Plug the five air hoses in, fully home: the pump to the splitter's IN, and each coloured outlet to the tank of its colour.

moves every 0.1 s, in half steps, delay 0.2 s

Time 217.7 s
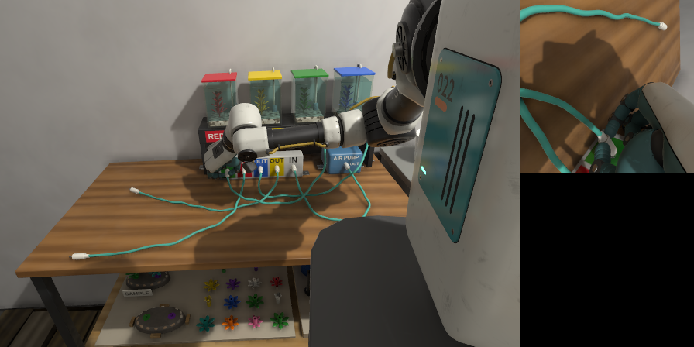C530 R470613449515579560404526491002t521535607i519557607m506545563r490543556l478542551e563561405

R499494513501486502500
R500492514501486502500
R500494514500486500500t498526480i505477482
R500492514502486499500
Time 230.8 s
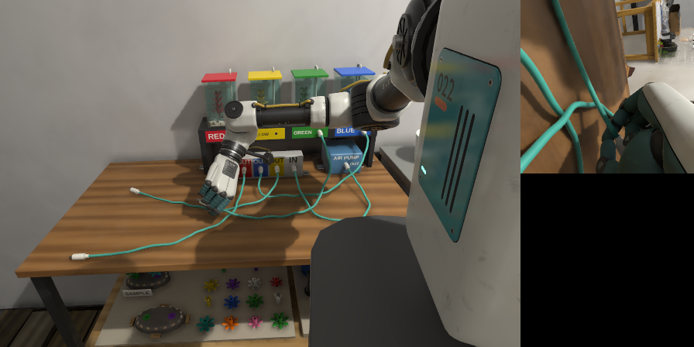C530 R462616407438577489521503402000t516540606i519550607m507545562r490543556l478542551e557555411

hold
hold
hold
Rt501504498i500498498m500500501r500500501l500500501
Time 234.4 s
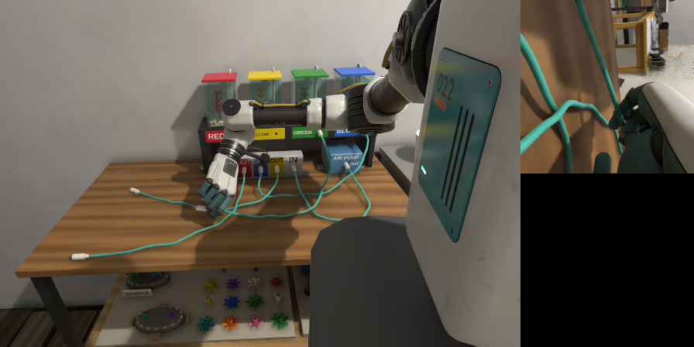C530 R461614405436574482527500404016t517525606i517569607m507543574r490540566l479539560e554556410

hold
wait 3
Rm500501500
hold
hold
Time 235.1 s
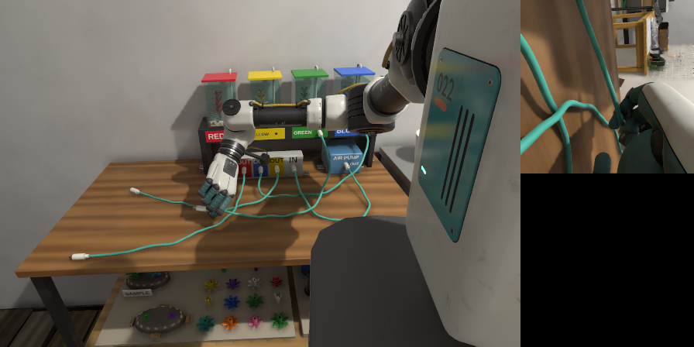C530 R461614405436574482527500404016t517525606i517569607m506543574r490540566l479539560e554556410

hold
Ri500499500
hold
hold
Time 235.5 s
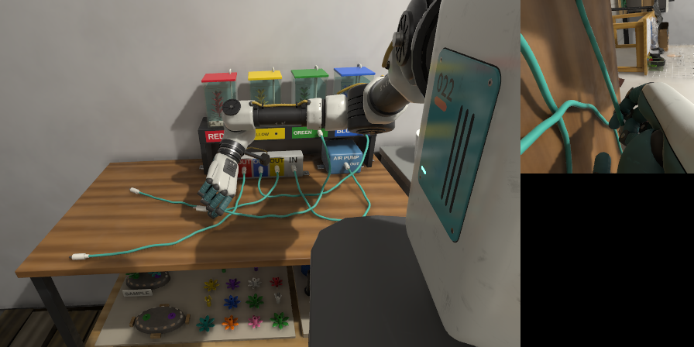C530 R461614405436574482527500404017t517525606i517569608m506544574r490540566l479539560e554556410

Rm500499501
hold
hold
hold
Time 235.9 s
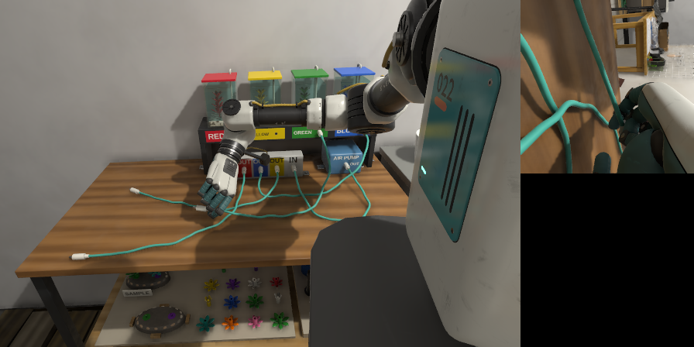C530 R461614405436574482527500404016t517525606i517569608m506543574r490540566l479539560e554556410

hold
hold
hold
Rm500501500
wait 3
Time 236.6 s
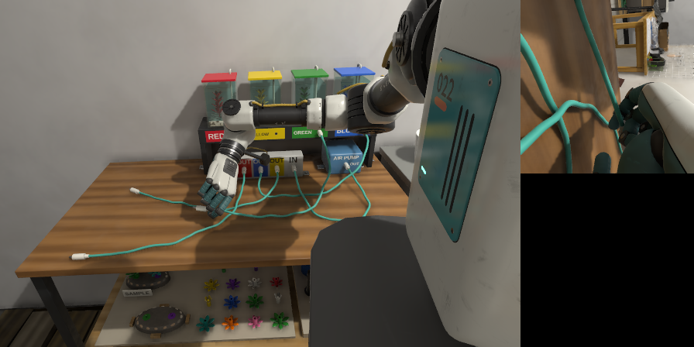C530 R461614405436574482527500404016t517525606i517569608m506543574r490540566l479539560e554556410

hold
Ri500500499
hold
hold
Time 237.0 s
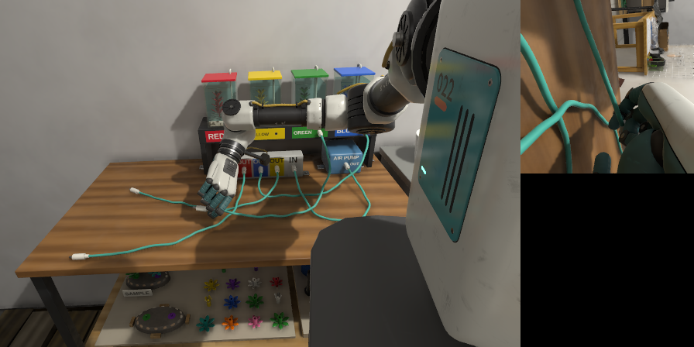C530 R461614405436574482527500404016t517525606i517569608m506544574r490540566l479539560e554556410

hold
R500496500t499494500i499506499
R498496504t498486508i497519511m500499500
R499496506t498485510i497521511
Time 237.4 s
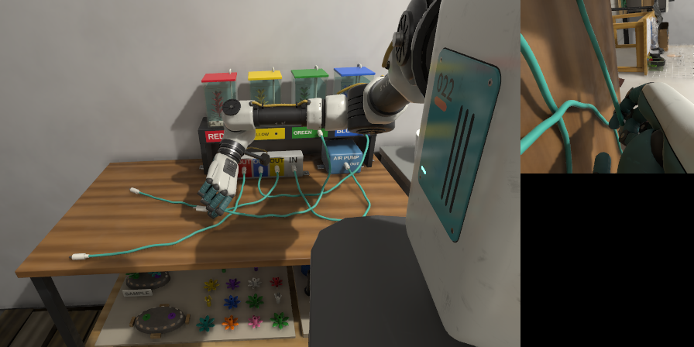C530 R461614405436574482527500404017t517525606i517569607m506544574r490540566l479539560e554556410

R499496506i498516509
R499496506t498496504i500502502
R499496506t500498502i501496500
R499498506
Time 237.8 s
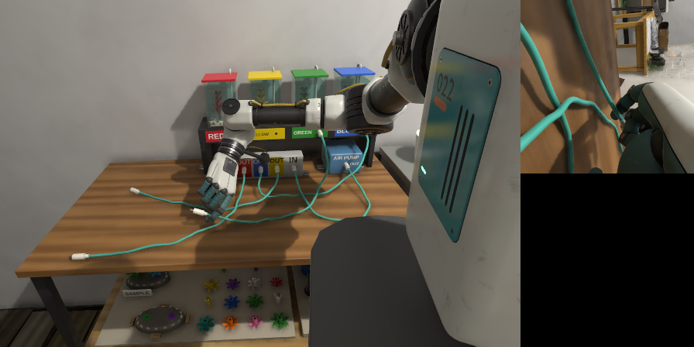C530 R461614407436574482527500404042t515510615i514590618m506543574r490540566l479539560e554556410

R499498506
R499496506i500499500
R499496506i500499500
R499496506
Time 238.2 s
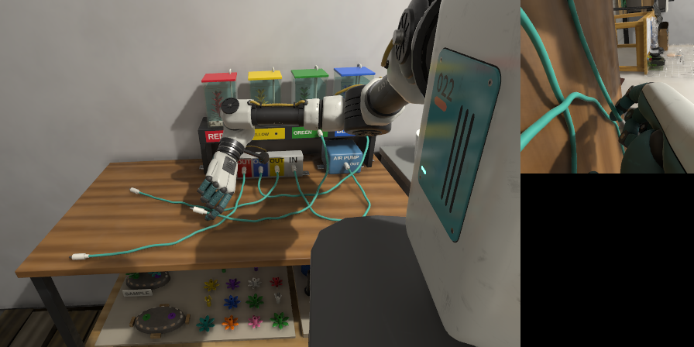C530 R460614408436574482527500404041t515508617i515586618m506543574r490540566l479539560e553557409

R498498504
R499496506
R498496504
R499496503
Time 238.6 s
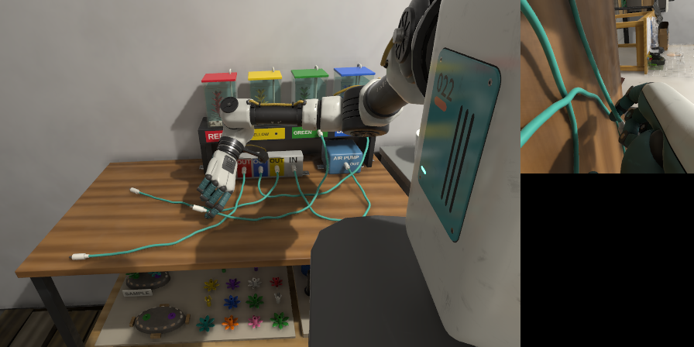C530 R460614409436574482527500404041t515508617i515586618m506543574r490540566l479539560e552557409

hold
hold
hold
R499504503509500503500
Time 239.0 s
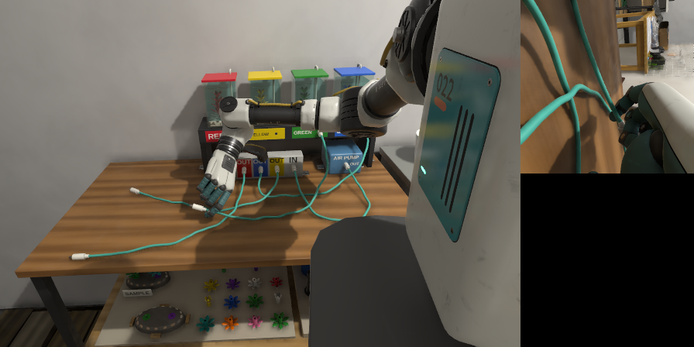C530 R460614410436574482527500404041t515508617i515586618m506543574r490540566l479539560e551558409

R497510507521500505500
R496510508526500506500
R499506506523500506500
R499502503513500505500
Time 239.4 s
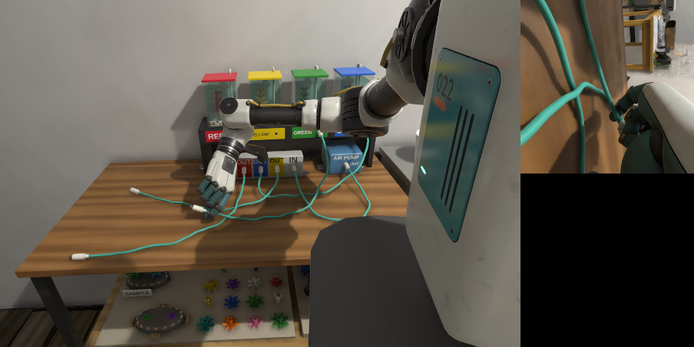C530 R459616412434574487527507404041t515508617i515586618m506543574r490540566l479539560e552558409

R502502499
R503500491500500500500
R505498482496500498500
R506498477491500497500
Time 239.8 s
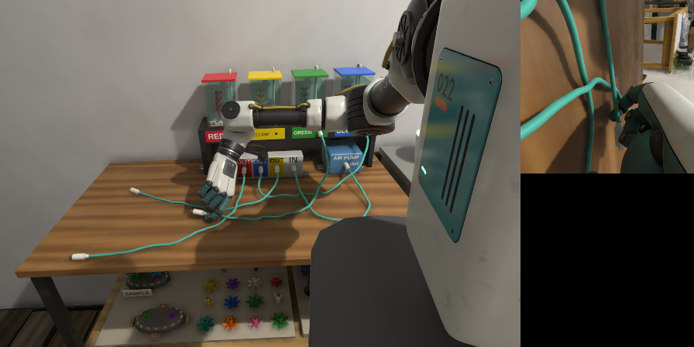C530 R459617413432573495527518405041t515508617i515585618m506543574r490540566l479539560e555557409

R506498477485500496500
R505494479479500495500
R504488485475500493500
R503482491473500492500
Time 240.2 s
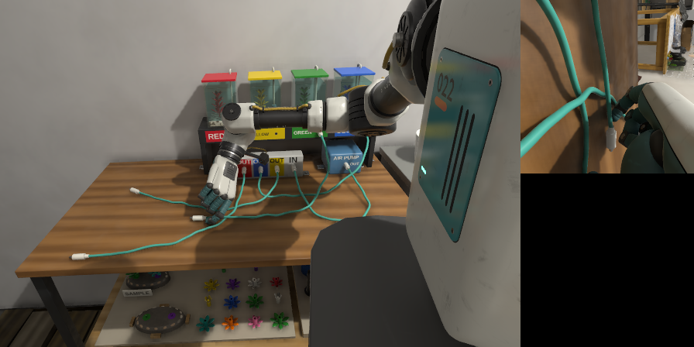C530 R460617409434574489527510404041t515508617i515585618m506543574r490540566l479539560e554558409

R501476494473500492500
R499470496477500494500
R501470497483500497500
R502478499492500498500
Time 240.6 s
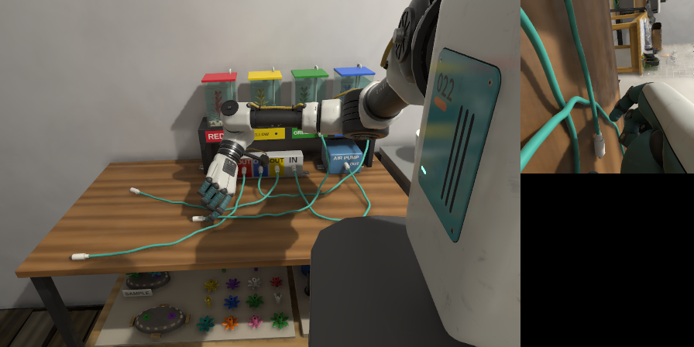C530 R461614407438574476527491404041t515508617i515585618m506543574r490540566l479539560e550559409

hold
hold
hold
R493498493507512500500t500503497i501495493
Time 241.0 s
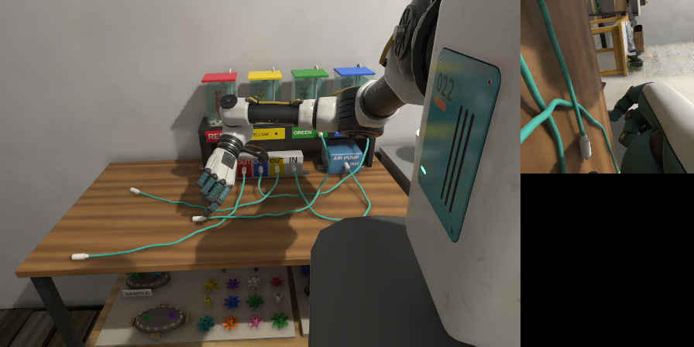C530 R461611407438573471527485405041t515508617i515585618m506543574r490540566l479539560e550558409

R485498489513526501500t501512489i502488489
R481500484516536501500m500501500
R481506484516536501500t501509492i501491495
R483514485516534501500t501506497i501494499
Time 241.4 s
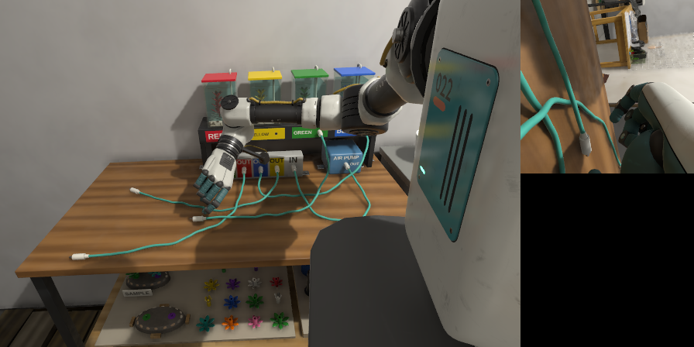C530 R459611406436575482516490402029t516516611i516576610m506543574r490540566l479539560e555554411

R484516487511530502500t500503499i500495500
R490512490507520503500i500496500
R497504495
Rt501503500
